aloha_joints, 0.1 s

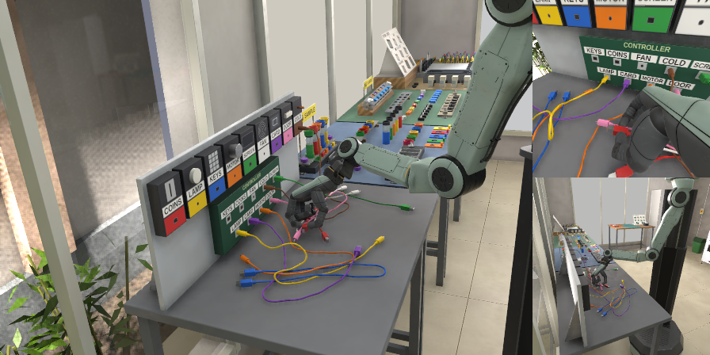R joints 74 12 79 41 -76 -24, 380 -423 885, 31 42 -85, 73 -68 -7, 3, tips 21 38 129, 25 65 132, 8 55 76, -14 51 67. Torso joints 781. Base. Camera 825 767 1550, -26 -89 -36, -95 31 -8
[1.292, 0.216, 1.385, 0.719, -1.335, -0.423, 0.02, 0.021, 0.038, 0.129, 0.025, 0.065, 0.132, 0.008, 0.055, 0.076, -0.014, 0.051, 0.067, 0.781, 0.000, 0.000, 0.000]

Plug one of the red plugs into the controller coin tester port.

[1.292, 0.210, 1.391, 0.717, -1.328, -0.417, 0.00, 0.025, 0.059, 0.119, 0.029, 0.046, 0.120, 0.008, 0.055, 0.076, -0.014, 0.052, 0.067, 0.781, 0.000, 0.000, 0.000]
